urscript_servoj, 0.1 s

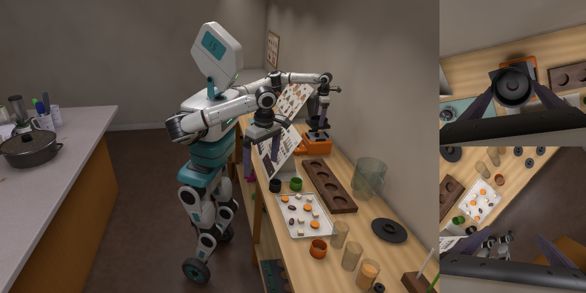R joints 145 52 -121 84 -60 109 -127, 430 -360 362, 0 0 -100, -42 -91 0, 128. L joints 111 56 -104 65 -82 98 -145, 523 469 199, -1 1 -100, 45 -89 -1, 106. Torso joints 388. Base. Camera 667 -1151 932, -39 76 -51, 90 44 -2
servoj([2.5378, 0.9121, -2.1036, 1.4708, -1.0504, 1.8997, -2.2201]) # right
rq_move(0) # right
servoj([1.9296, 0.9856, -1.8138, 1.1417, -1.4256, 1.7118, -2.5362]) # left
rq_move(44) # left
set_torso([0.388])
set_base([0.000, 0.000, 0.0000])

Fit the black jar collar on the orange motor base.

servoj([2.5384, 0.9119, -2.1033, 1.4720, -1.0497, 1.8996, -2.2186]) # right
servoj([1.8969, 0.9451, -1.8020, 1.1610, -1.4196, 1.6847, -2.5545]) # left
rq_move(63) # left
set_base([0.000, 0.000, 0.0002])
